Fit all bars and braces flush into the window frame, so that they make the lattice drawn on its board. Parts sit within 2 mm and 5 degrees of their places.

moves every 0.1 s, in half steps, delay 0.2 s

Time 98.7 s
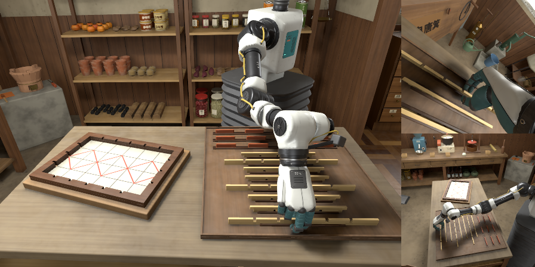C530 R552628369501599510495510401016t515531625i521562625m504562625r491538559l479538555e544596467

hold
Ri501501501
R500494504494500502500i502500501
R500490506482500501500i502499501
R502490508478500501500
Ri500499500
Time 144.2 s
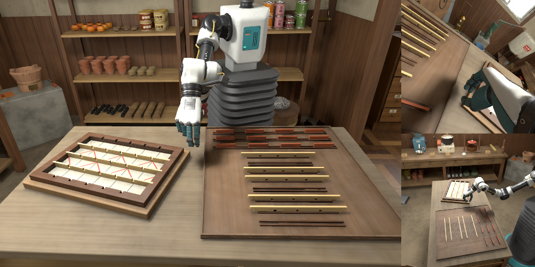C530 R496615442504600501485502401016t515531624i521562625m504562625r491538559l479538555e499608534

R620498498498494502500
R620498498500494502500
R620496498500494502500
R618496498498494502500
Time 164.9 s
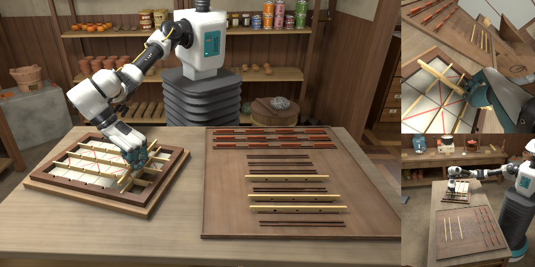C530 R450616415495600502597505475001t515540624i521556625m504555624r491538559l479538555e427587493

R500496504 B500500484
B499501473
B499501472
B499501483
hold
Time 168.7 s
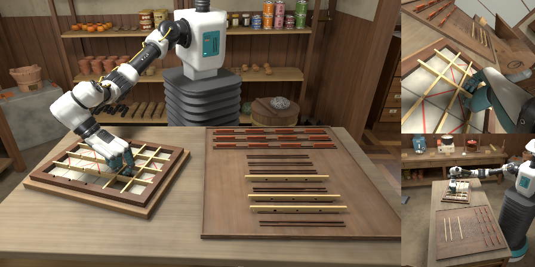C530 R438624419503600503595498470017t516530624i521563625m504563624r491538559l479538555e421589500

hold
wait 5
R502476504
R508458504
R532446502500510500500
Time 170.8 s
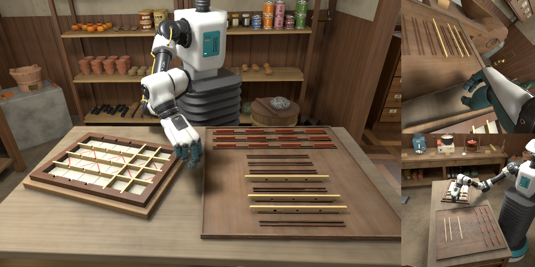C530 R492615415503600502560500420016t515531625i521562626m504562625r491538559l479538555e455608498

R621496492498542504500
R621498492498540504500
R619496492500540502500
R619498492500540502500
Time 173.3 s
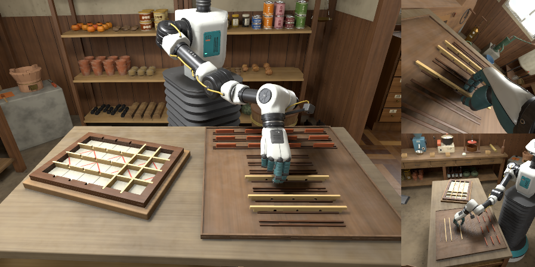C530 R551627410500600500495500400016t515531625i521562626m504562625r491538559l479538555e515591505

Rt501512498i500493498m500493498
hold
Ri500493499m500493499
Rt500506499i500495499m500494499
Rt500510498i499495499m501494498
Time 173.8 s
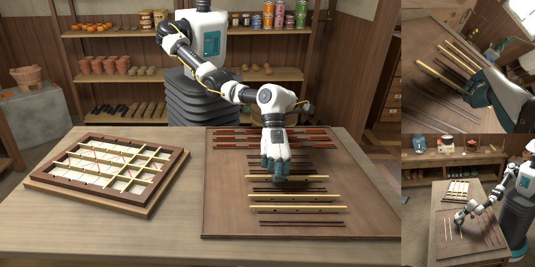C530 R551627410500600500495500400003t516539624i521557625m504557624r491538559l479538555e515591505

Rt501514497i499493498m501492497
Rt501517494i499492497m501491495
Rt501518493i499491496
Rt500516493
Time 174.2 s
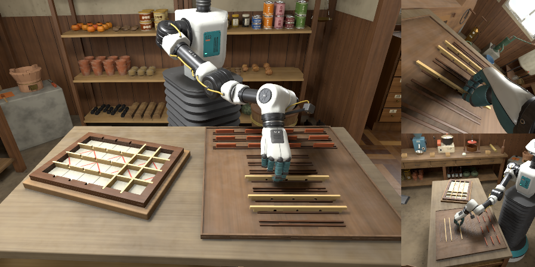C530 R551627410500600500495500400002t515539625i521556625m504556625r491538559l479538555e515591505

hold
hold
hold
R500478504
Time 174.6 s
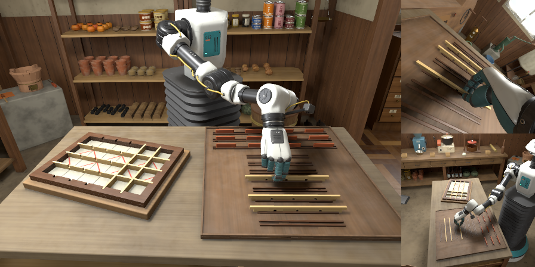C530 R551627410500600500495500400001t515539624i520555624m504555624r491538559l479538555e515591505

R496458504500502500500
R484436503500506500500
R462432504500512500500
R430448506500522500500
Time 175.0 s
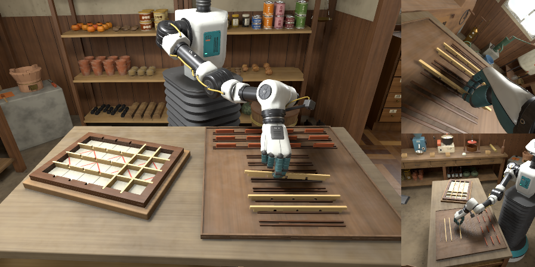C530 R551623410500600500495500400001t515539624i520555625m504555623r491538559l479538555e515590504

R404474507500530500500
R387496510502534500500
R385498508500534500500
R385498510500534500500
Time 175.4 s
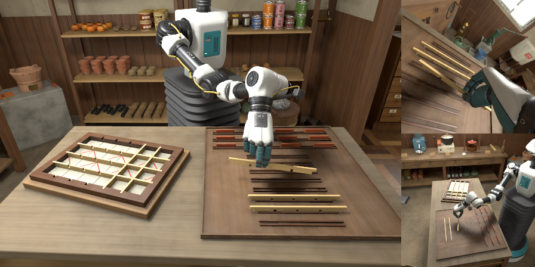C530 R537615410501600500479500402001t515539624i520555625m504555623r491538559l479538555e512593504

R385496508500534500500
R387496508502534500500
R385496508502536500500
R385496510500536500500
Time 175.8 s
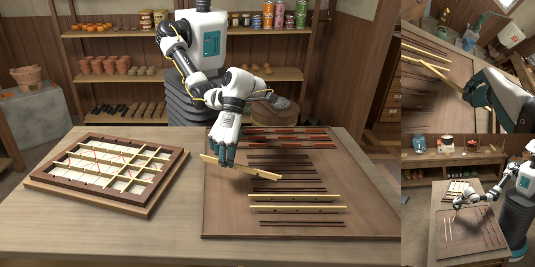C530 R514615412501600500458500409001t515539624i520555625m504555623r491538559l479538555e502601503

R385496510500536500500
R387498508500534500500
R385496508500534500500
R385496508500534500500
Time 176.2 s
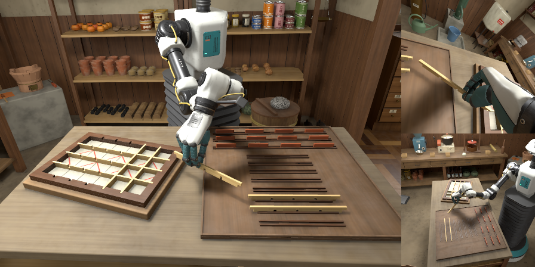C530 R492615413502600500438501422001t515539624i520555625m504555623r491538559l479538555e491606500

R387496508500534500500
R387498508502534500500
R387498510502536500500
R385494510500536500500
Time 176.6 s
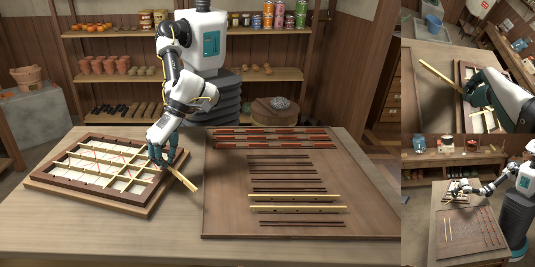C530 R470616414502600499422502438001t515539624i520555625m504555623r491538559l479538555e477608498

R387496510500534500500
R385496508500534500500
R387496508500534500500
R385496508500536500500
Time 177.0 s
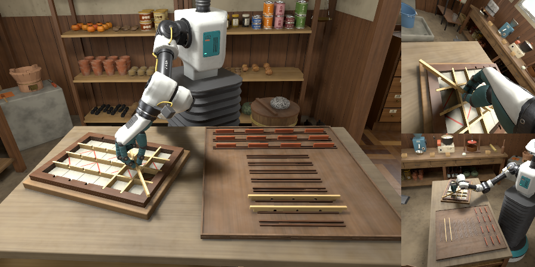C530 R445616415503600499408502460001t515539624i520555625m504555623r491538559l479538555e458606496

R387496510500536500500
R387496510500534500500
R391496510500532500500
R401496509500530500500
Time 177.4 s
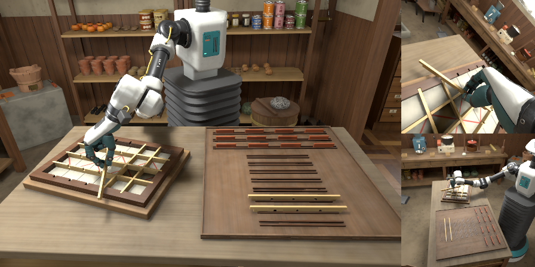C530 R426616416503600499402503480001t515539624i520555625m504555623r491538559l479538555e448602495

R415496508500526502500
R438494507500520502500
R456494506500514502500
R476494505500508500500
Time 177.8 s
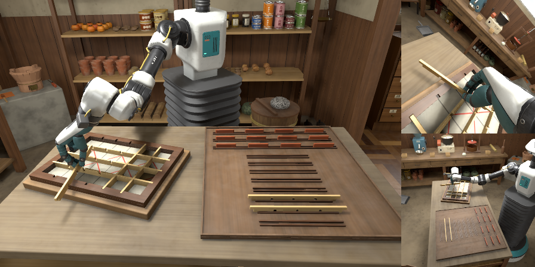C530 R407616417503600499400503499001t515539624i520555625m504555623r491538559l479538555e439596494

R492496504
hold
hold
hold
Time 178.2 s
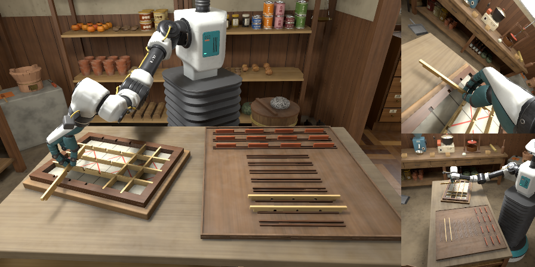C530 R402616417503600499400503504001t515539624i520555625m504555623r491538559l479538555e438593493

hold
B503505497
B509514491
B517526483
B523536477
B528543472
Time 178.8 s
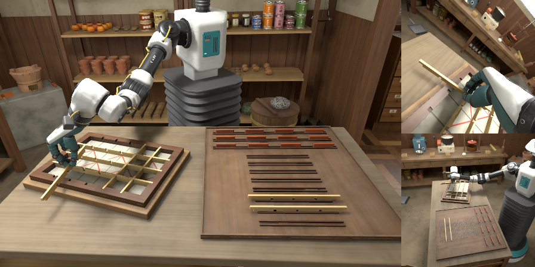C530 R402616418503600499400503505001t515539624i520555625m504555623r491538559l479538555e439593494

B533549468
B536554464
B538557463
B537556463
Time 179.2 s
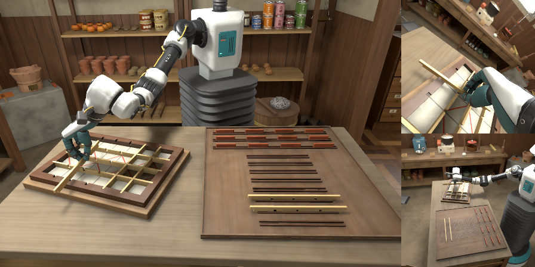C530 R411615424503600498401503513001t515539624i520555625m504555623r491538559l479538555e452594496

B537554464
B534550466
B530544471
B524537476
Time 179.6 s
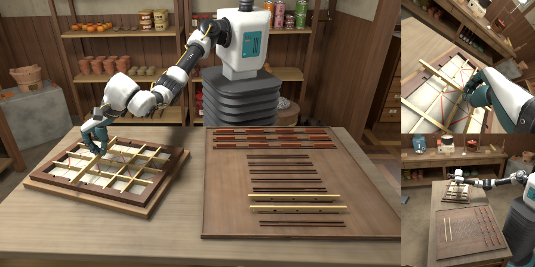C530 R422616431502600498403503523001t515539624i520555625m504555623r491538559l479538555e470593499

B518529481
B511518488
B505508494
hold
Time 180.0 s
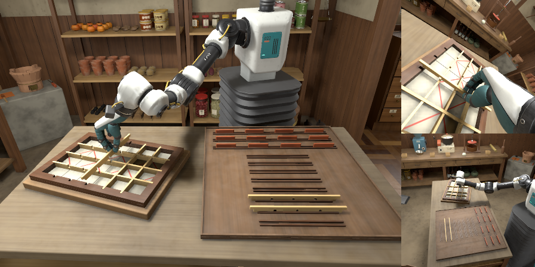C530 R429616435502600498405503530001t515539624i520555625m504555623r491538559l479538555e483593500

hold
hold
hold
hold
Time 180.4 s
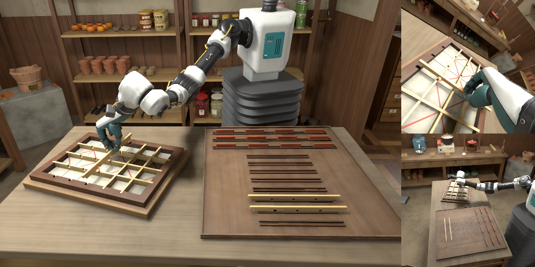C530 R429616437503600498405503532001t515539624i520555625m504555623r491538559l479538555e484593500

hold
hold
hold
hold
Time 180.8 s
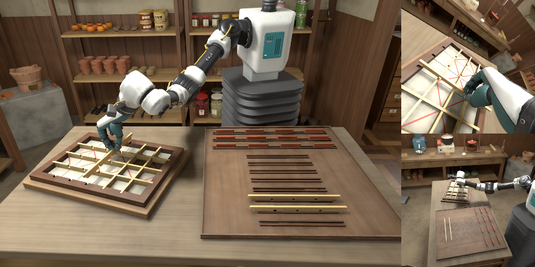C530 R430616436502600498405503531001t515539624i520555625m504555623r491538559l479538555e484593499

hold
hold
R502500502498498500500
R500504502496496500500
R498506502496494502500
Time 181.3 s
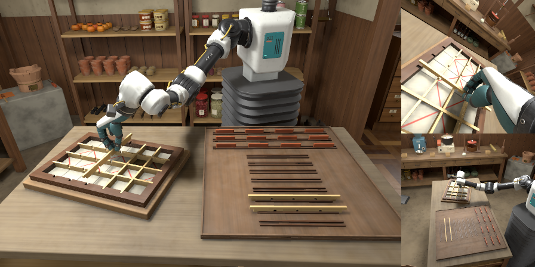C530 R430616436502600498405503531001t515539624i520555625m504555623r491538559l479538555e484593500

R498506502496494502500
R500506502
R500504502
R502504502
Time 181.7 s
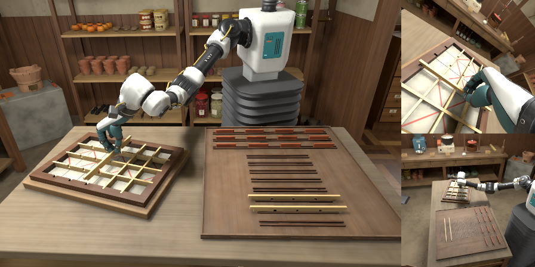C530 R429618436502600496404503528001t515539624i520555625m504555623r491538559l479538555e483595502

R502506502
R502508504
R502508504
R502508504
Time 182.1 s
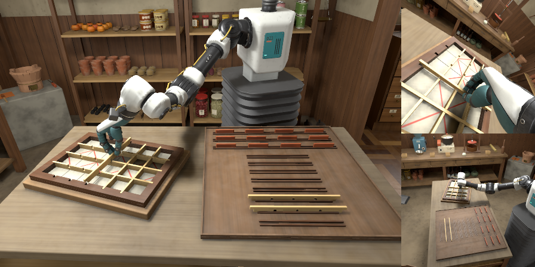C530 R429620436502600496404503528001t515539624i520555625m504555623r491538559l479538555e483596502

R502508502
R502508502
R502508502
R502506504
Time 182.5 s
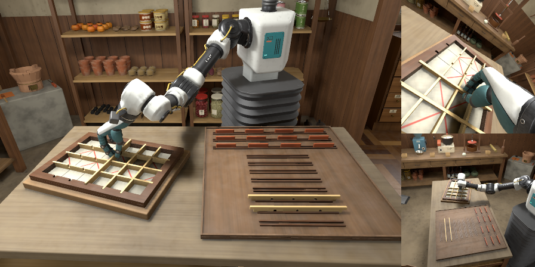C530 R429622436502600496404503528001t515539624i520555625m504555623r491538559l479538555e483597503

R502504504
R502500504
hold
hold
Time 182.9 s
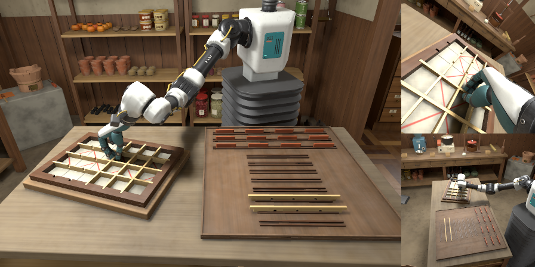C530 R429624436502600496404503528001t515539624i520555624m504554623r491538559l479538555e483597503

Rt501493500i499504500m500505500
Rt503495499m501505500
Rt504495498i498504500
Rt501493499i500504500m500505500
Rt498496501i501504500m499504501
Ri502503501
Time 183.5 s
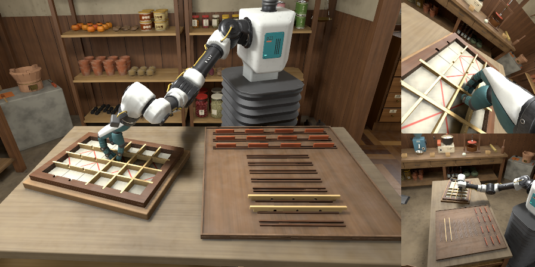C530 R429624436502600496404503528009t518535623i519559624m505559623r491538559l479538555e483597503

Rt498501501i501501501m499501502
hold
Rt499501500m500499501
hold
hold
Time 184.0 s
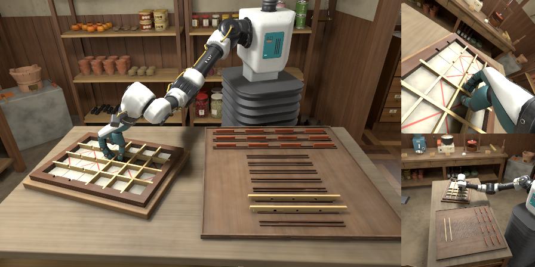C530 R429624436502600496404503528016t515532624i520562625m504562625r491538559l479538555e483597503

R502476502
R508458500500498500500
R528448493498488500500
R557456483500478500500
R582472472500468502500
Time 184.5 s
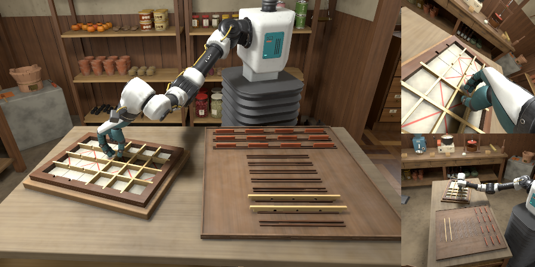C530 R430620436502600496404503527016t515532624i520562625m504562625r491538559l479538555e483596503

R594486467500462502500
R600496465500458502500
R600498465500456500500
R600498465500456500500
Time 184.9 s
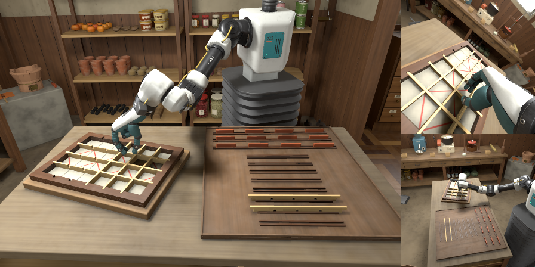C530 R445615430502600496400502505016t515532624i520562625m504562625r491538559l479538555e487600502

R600496465500458500500
R600496465500458500500
R600496463500458500500
R598496465500458502500
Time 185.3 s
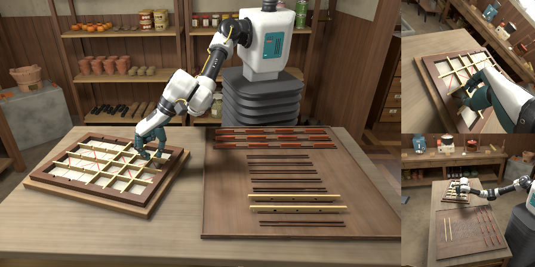C530 R464615423502600497403502477016t515532624i520562625m504562625r491538559l479538555e496605500

R600498465500458502500
R598496465500458502500
R598496465500458500500
R598496463500458500500
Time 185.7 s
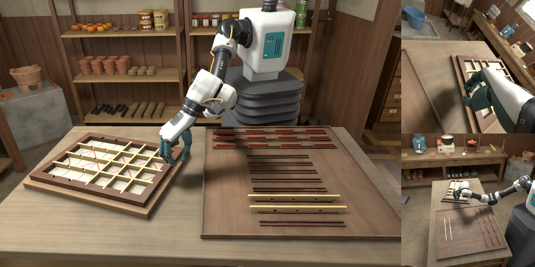C530 R483616416502600498413501451016t515532624i520562625m504562625r491538559l479538555e508609498

R600498465500458500500
R600498465500458502500
R600496465500458502500
R600496465500458500500
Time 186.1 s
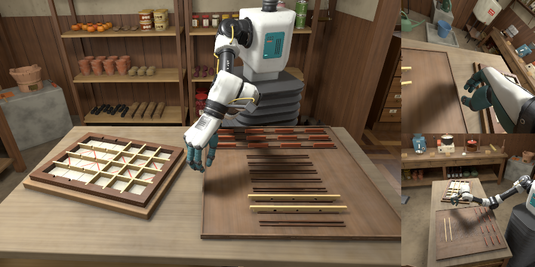C530 R502616408502600499430501428016t515532624i520562625m504562625r491538559l479538555e521609495

R600496465500458500500
R600498465498458500500
R600498465498458500500
R598496465500458500500
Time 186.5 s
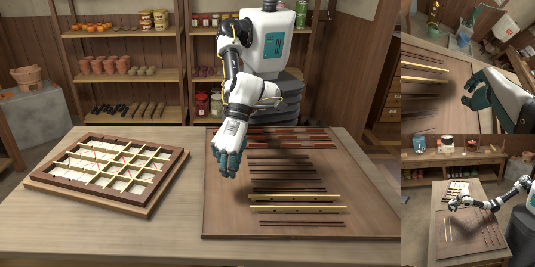C530 R521616401501600500453501412016t515532624i520562625m504562625r491538559l479538555e532607493

R596494465500458502500
R590496469500462502500
R577498476498468500500
R557496481498476500500
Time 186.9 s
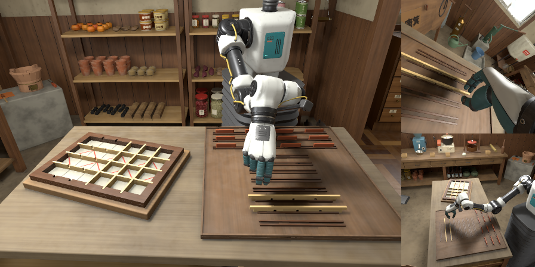C530 R539616394500600501479501402016t515532624i520562625m504562625r491538559l479538555e542602490

R541496488498484500500
R522496493500492500500
hold
hold
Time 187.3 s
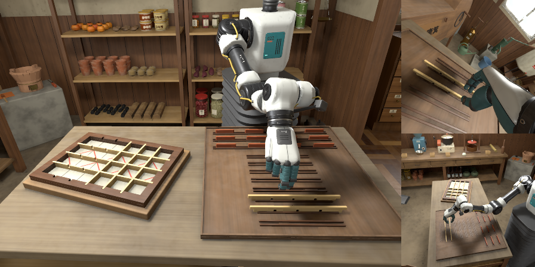C530 R550616390500600500494500400016t515532624i520562625m504562625r491538559l479538555e547597488

hold
R500508504
R500524504
R502540504
R502544502498498500500
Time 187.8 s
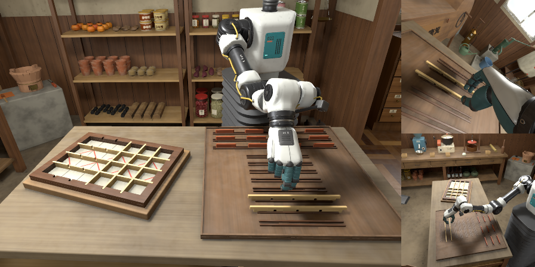C530 R550616390500600500495500400016t515532624i520562625m504562625r491538559l479538555e548597488

R502540504
R500530504
hold
R502504502
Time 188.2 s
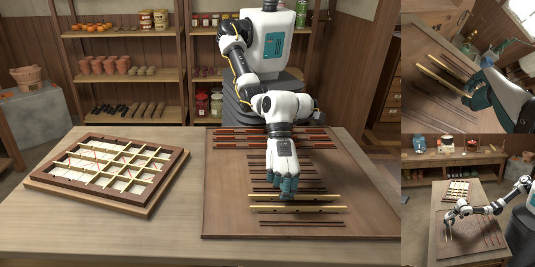C530 R550625390500600500496500400016t515532624i520562625m504562625r491538559l479538555e547601490

hold
hold
hold
Rt500511499i501495500m500493498
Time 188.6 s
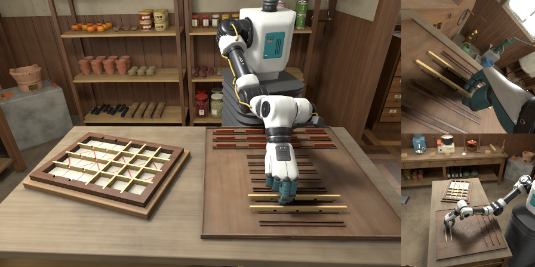C530 R550627390500600500496500400016t515532624i520562625m504562625r491538559l479538555e547602491

hold
Rt501510499i500494499m500493498
Rt501507499i500493498m500493498
Rt502510497i499492497m500493497
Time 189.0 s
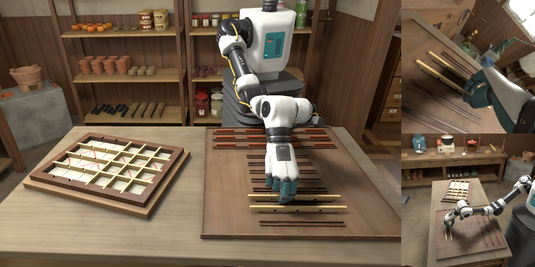C530 R550627390500600500496500400004t515539624i521558625m504557624r491538559l479538555e547602491

Rt502513496i500492497m501492496
Rt502516494i499492497m501491495
Rt502518493
Rt502520492
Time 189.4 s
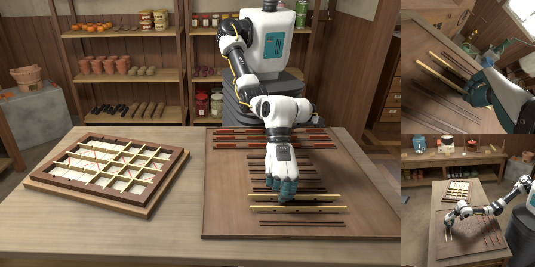C530 R550627390500600500496500400002t515539625i521555624m504555624r491538559l479538555e547602491

hold
hold
R500478502
R498458504500502500500
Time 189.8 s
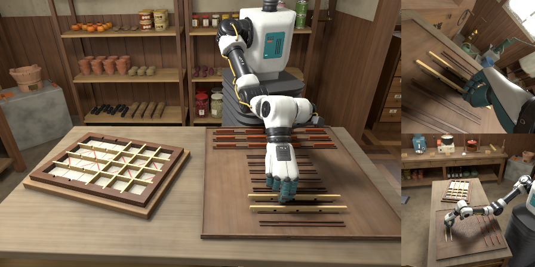C530 R550627390500600500496500400001t515540624i521556625m504555624r491538559l479538555e547602491

R486436507500508500500
R467432516500514500500
R437450527500526500500
R412474535500534500500
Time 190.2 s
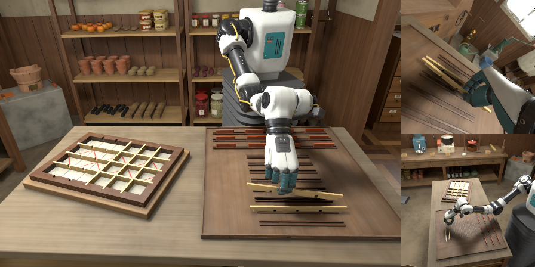C530 R549620391500600500493500400001t516540624i521557625m504555623r491538559l479538555e547600490

R398494543502540500500
R398498543500540500500
R398498543500542500500
R400498543500540500500
